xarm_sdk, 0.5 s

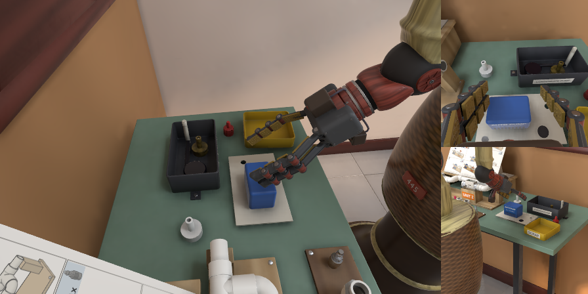R 530 -49 117, 79 -6 -61, -6 -100 2, 90. Camera 623 277 474, -4 -71 -70, -99 11 -5
arm.set_servo_cartesian([530.2, -49.2, 116.5, 178.2, -52.1, -2.1])
arm.set_gripper_position(576)

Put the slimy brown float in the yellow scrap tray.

arm.set_servo_cartesian([573.5, -100.9, 132.9, 174.9, -32.1, -1.2])
arm.set_gripper_position(207)
